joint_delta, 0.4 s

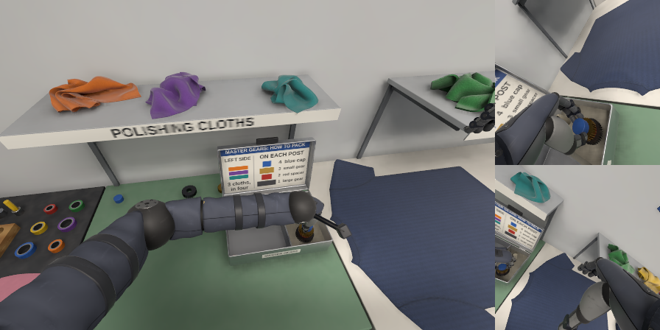R joints 28 89 9 114 89 -89 23, 428 -435 448, 0 0 -100, 100 0 0, 96, tips 15 -12 123, 21 106 124, 4 106 125, -13 107 122, -28 104 102. L joints 62 -3 -89 79 33 -62 54, 497 -189 88, 0 0 -100, -81 59 0, 24, tips 15 -27 124, 23 -65 125, 5 -67 125, -10 -43 56, -22 -42 50. Torso joints 762. Head 0 43. Camera 133 0 678, 73 0 -68, 0 -100 0

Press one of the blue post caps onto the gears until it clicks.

R500499501501500499500500 L496498498495496504501485t503473491i499514496m500513495r500501501l501501501
